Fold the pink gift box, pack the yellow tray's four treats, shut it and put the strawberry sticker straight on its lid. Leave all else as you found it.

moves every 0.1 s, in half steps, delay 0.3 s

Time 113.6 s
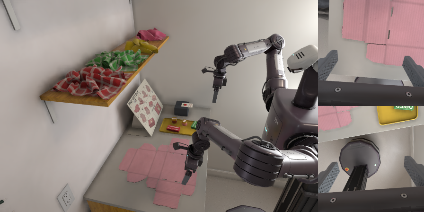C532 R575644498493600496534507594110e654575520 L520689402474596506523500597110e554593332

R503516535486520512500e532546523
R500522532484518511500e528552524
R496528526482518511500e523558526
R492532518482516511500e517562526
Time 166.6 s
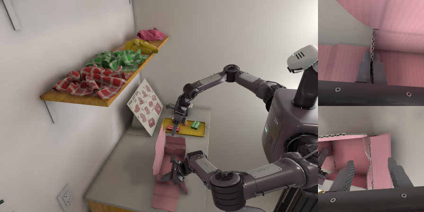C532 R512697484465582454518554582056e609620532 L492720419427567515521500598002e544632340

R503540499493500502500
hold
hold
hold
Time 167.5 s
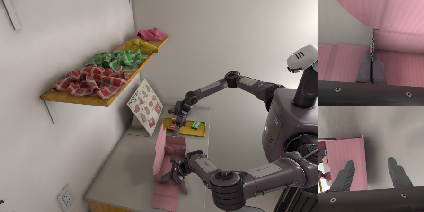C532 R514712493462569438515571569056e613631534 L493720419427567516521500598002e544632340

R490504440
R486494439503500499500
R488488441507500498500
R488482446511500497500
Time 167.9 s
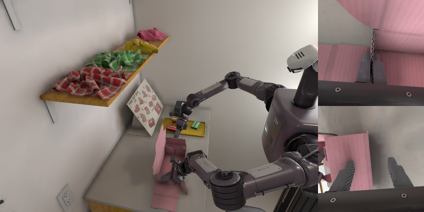C532 R514713485460569439517571569056e613632534 L493720419427567516521500598002e544632340

R489482450514500496500
R491486457518500495500
R491492463520500496500
R493498468523500495500
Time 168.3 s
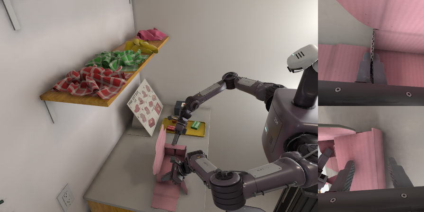C532 R511711473461572443518567572055e607632531 L493720419427567516521500598002e544632340

R495502475527500494500e454474466
R495506484530502497500
R491508489535504503500
R490510491538504506500
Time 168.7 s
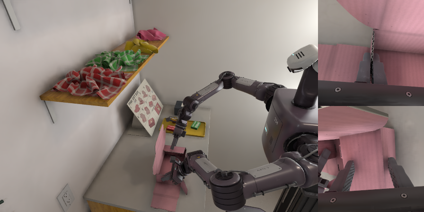C532 R509710465464581455520554581056e600628527 L492720419427567516521500598002e544632340

R489514494537504508500
R486518498539504510500
R484524503538502512500
R482532509534502517500e469504458
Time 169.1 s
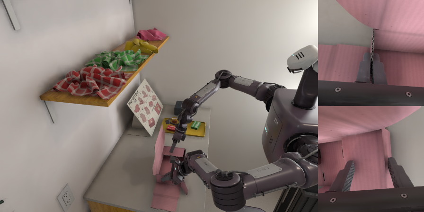C532 R508711463463589476522534591056e591623519 L492720418427567515520500598002e544632340

R482534517528502524500
R491528522518502521500e495528496
R498524525508500515500e510534516
R501520523503500511500e512524514
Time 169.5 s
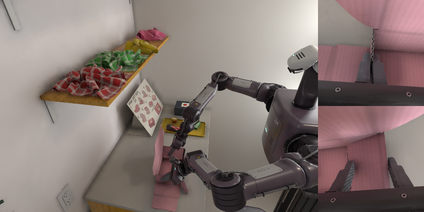C532 R505716464453588506523505597056e583622510 L492720418427567515520500598002e544632340

R503514518e506512508
R501506511e501504503
Re499506502
R502500501
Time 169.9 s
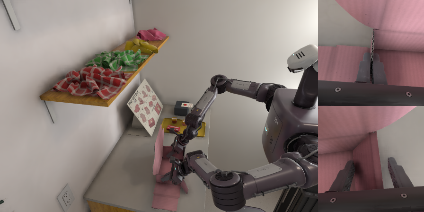C532 R503721468442580514523500597056e584627511 L492720418427567515520500598002e544632340

hold
R502500501502500501460
R502500501502500501460
R502500501500500500460
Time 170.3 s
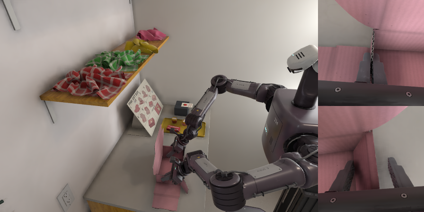C532 R503722470441580514523500597056e585628512 L492720419427567516521500598002e544632340

hold
hold
R502498501500500500460
hold
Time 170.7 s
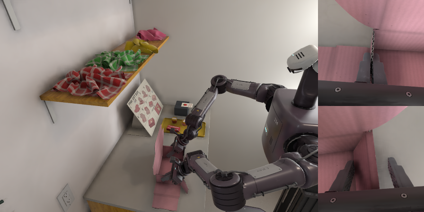C532 R503722470441580514523500597056e585628512 L492720419427567516521500598002e544632340

hold
R502504501
R499508497
R499514497
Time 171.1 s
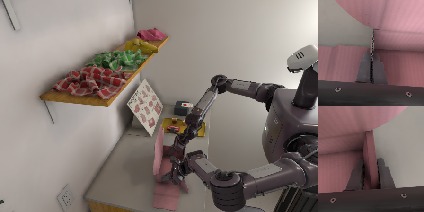C532 R503722470440579513522501597016e586628513 L492720419427567516521499598002e544632340

R499522497500502500497
R499532497500502500505
R499538497
R501544498501504498500
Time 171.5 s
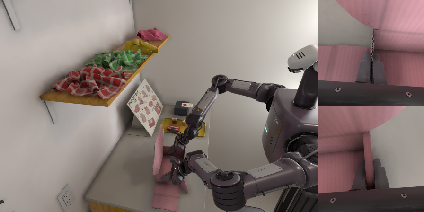C532 R503722470441579513522500598009e585628513 L492720419427567515521500598002e544632340

R501550498
R501554498
R501552498
R499548497e489520484
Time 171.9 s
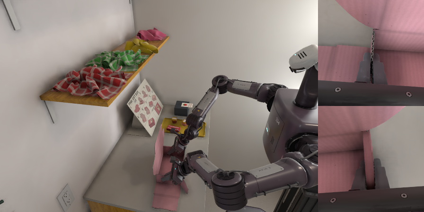C532 R503723470440579513522500598010e585629513 L492720418427567515520500598002e544632340

R499538497e490514486
R499526497e494512487
R499514497e494504494
R499504497e495502496
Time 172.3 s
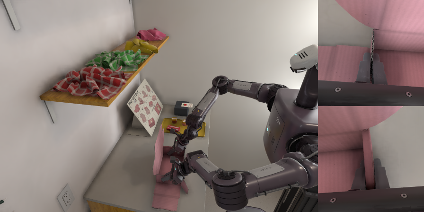C532 R503724470441580513522500598010e585629512 L492720418427567515520500598002e544632340

R499502496
hold
hold
L504508499500502500522
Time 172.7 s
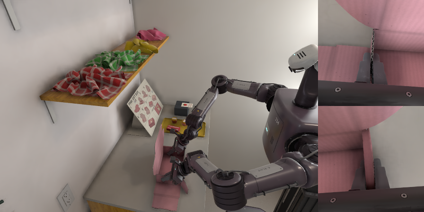C532 R503724470441580513522500598009e585628512 L492720418427567515520500598002e544632340

hold
hold
hold
R499502497
L501498498500500500500
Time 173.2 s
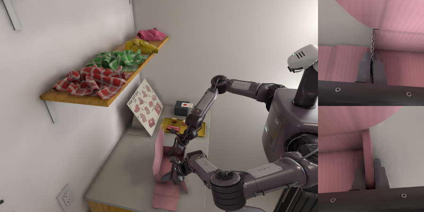C532 R503724470441580513522500598009e585628512 L492720418427567515521500598002e544632340

L504494499
L516478497
L525460493
L533450490499500497500
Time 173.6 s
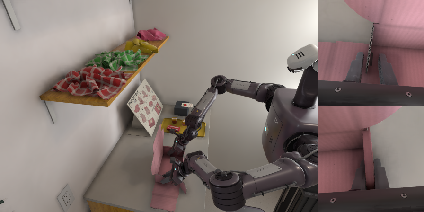C532 R503724470442580514523500597009e585628512 L493721419428567516521500598024e544632340

L538448485497500491500e502484482
L542452474492500472500e505476485
L544460462488498454500e504470487
L545468454487498443500e504466487
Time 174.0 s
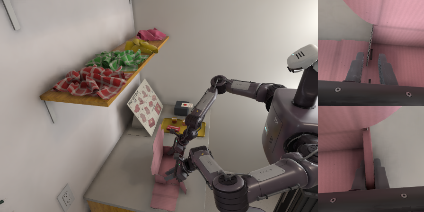C532 R503724470442580514523500597009e585628512 L499712417429569516521500598024e545630336

L542476455487498443500
L528484471491498463500
L511492491496498486500
hold
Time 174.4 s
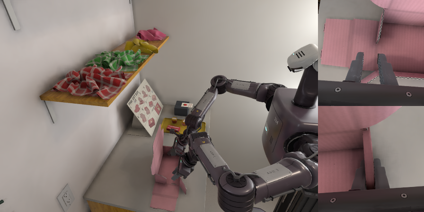C532 R503724470442580514523500597009e585628512 L508704409457590509521500598024e546624332

hold
hold
hold
L499500502
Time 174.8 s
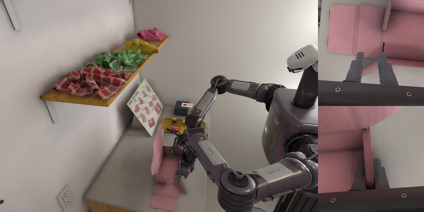C532 R503724470442580514523500597009e585629512 L510702406467594506520500598024e547622332

L499500504
hold
hold
L502498501
hold
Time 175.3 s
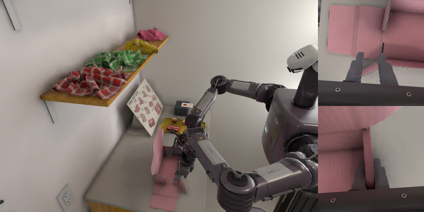C532 R503724470442580514523500597009e585629512 L510702407467594506520501598024e546622332

L525500506499500491476e494490517
L566502517495502475500e493464535
L585516523492502466500e490468549
L578542519492500468500e489506547
L553566511495500477500e490532530
L523580501e493542521
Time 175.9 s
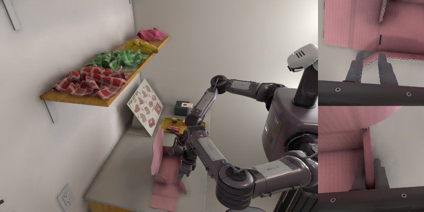C532 R503724470442580514523500597009e585628512 L517703409475597505521500598024e546618336

L494566485
L478532465
L462508456
L447498462
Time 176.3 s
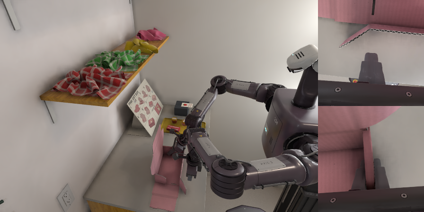C532 R503724470442580514523500597009e585629512 L528716412492600501521501598000e544622343

L440498478
L440498497
L445498520e490496543
L452498543500500500500
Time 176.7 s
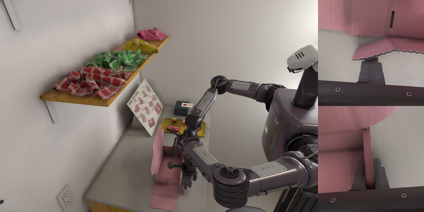C532 R503724470442580514523500597009e585629512 L522721405492600501521500598000e545624337

L469498557
L488496561
L506492559
L524492554
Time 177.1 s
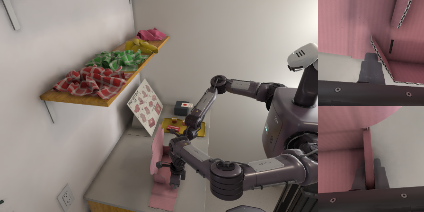C532 R503724470442580515524500597009e584628511 L507720407492600501521500598000e543624345

L539494542
L546496526
L538498512
L520500504
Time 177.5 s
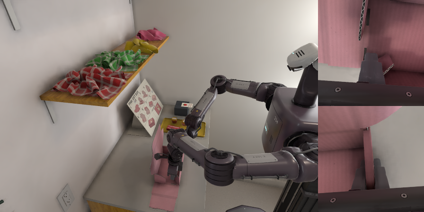C532 R503724470442580514523500597009e584628511 L507719420492600501521500598000e542625356

L494488494
L466468481e501480496
L455446471e501466490
L468432469e504450489
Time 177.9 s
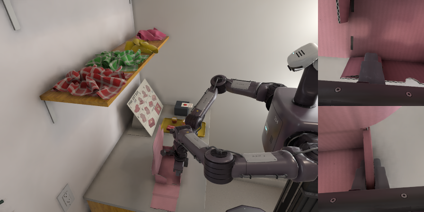C532 R503724470442580513522500598009e585628512 L514719424492600501521500598000e542626358

L471440459e505452478
L463466440e505476466
L453490419506498502500e507494441
R501502498497500503500 L452504402515498505500e513506409
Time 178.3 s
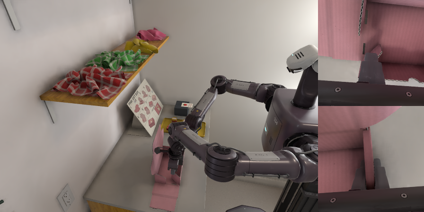C532 R503724470442580514523500597009e585629512 L506708419492600502521500598000e543618355

R501500498494500504500 L456514395521498507500e525518384
R500500500492500506500 L461520393526498511500e534536383
R502500501492500506500 L466530398528498511500e544538390
R502500501492500506500 L468544410530498510500
